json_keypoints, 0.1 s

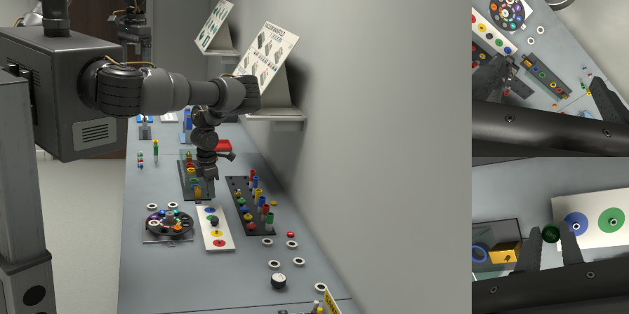R 512 -110 63, 14 -7 -99, -48 -88 -1, 23. L 313 52 503, 0 0 -100, 0 100 0, 110. Base. Camera -480 -1149 808, 67 63 -39, 70 -71 7
{"right": {"points": [494.3, -101.6, 181.6, 521.9, -91.0, 63.3, 501.1, -129.2, 63.0]}, "left": {"points": [313.0, 52.5, 623.1, 312.9, 117.3, 503.0, 312.9, -12.7, 503.2]}, "base": [0.0, 0.0, 0.000]}

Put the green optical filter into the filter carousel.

{"right": {"points": [438.9, -117.8, 186.6, 465.2, -109.3, 68.1, 444.2, -144.2, 68.0]}, "left": {"points": [313.0, 52.2, 623.2, 312.9, 117.2, 503.2, 312.9, -12.8, 503.3]}, "base": [0.1, 0.0, 0.000]}
